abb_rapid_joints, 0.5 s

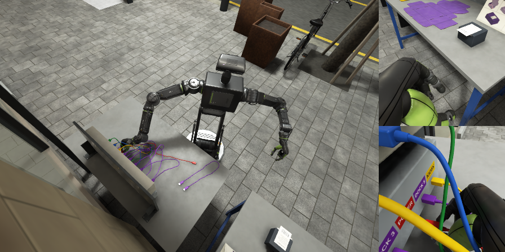R joints 73 63 -102 63 40 -66 159, 518 -664 59, 53 -29 -80, -49 -87 -1, 3, tips 16 34 124, 16 60 125, 7 45 62, -10 43 56, -22 42 51. L joints -43 59 48 122 60 -53 64, 398 459 180, 40 -44 -81, -74 -67 0, 18, tips 15 -24 124, 15 -70 125, 7 -43 74, -10 -41 66, -21 -39 59. Torso joints 457. Base. Camera 1045 -154 1310, -57 -3 -82, -17 98 8
T_ROB_R: MoveAbsJ [72.8,62.5,-102.0,63.1,39.5,-65.6,159.3], vmax, fine, tool0;
T_ROB_R: g_MoveTo 3.4;
T_ROB_R: Set_thumb [15.5,34.0,124.0];
T_ROB_R: Set_index [15.6,59.5,125.5];
T_ROB_R: Set_middle [6.7,45.2,62.3];
T_ROB_R: Set_ring [-10.2,42.9,55.6];
T_ROB_R: Set_little [-22.1,42.1,50.9];
T_ROB_L: MoveAbsJ [-43.3,58.6,48.2,121.5,60.4,-52.6,64.2], vmax, fine, tool0;
T_ROB_L: g_MoveTo 17.8;
T_ROB_L: Set_thumb [15.2,-23.9,124.3];
T_ROB_L: Set_index [15.2,-70.0,125.4];
T_ROB_L: Set_middle [6.5,-43.5,73.9];
T_ROB_L: Set_ring [-9.7,-40.7,66.2];
T_ROB_L: Set_little [-21.0,-39.1,59.4];
Set_torso [456.7];
Set_base [0.0,0.0,0.0];

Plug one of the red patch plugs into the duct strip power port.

T_ROB_R: MoveAbsJ [72.6,62.0,-101.9,62.6,39.6,-65.7,159.5], vmax, fine, tool0;
T_ROB_R: g_MoveTo 0.0;
T_ROB_R: Set_thumb [16.3,48.0,119.2];
T_ROB_R: Set_index [17.7,45.2,120.4];
T_ROB_R: Set_middle [6.6,45.0,62.8];
T_ROB_R: Set_ring [-10.4,43.1,55.2];
T_ROB_R: Set_little [-21.8,42.1,51.0];
T_ROB_L: g_MoveTo 17.5;
T_ROB_L: Set_thumb [15.4,-23.9,124.2];
T_ROB_L: Set_index [15.1,-70.1,125.3];
T_ROB_L: Set_middle [6.5,-43.5,74.0];
T_ROB_L: Set_ring [-9.7,-40.7,66.3];
T_ROB_L: Set_little [-21.6,-39.1,59.5];
Set_base [0.0,-0.1,0.0];
